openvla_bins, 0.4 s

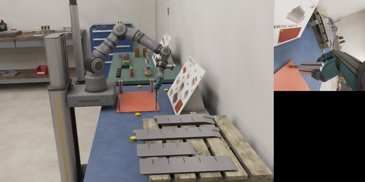R 113 -24 1670, -39 88 28, 3 32 -95, 21, tips 12 22 104, 20 55 105, 5 56 105. Base. Camera 1444, -3 -95 -32

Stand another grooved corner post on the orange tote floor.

128 134 131 128 128 128 20 128 128 128 128 128 128 128 128 128 128 128 128
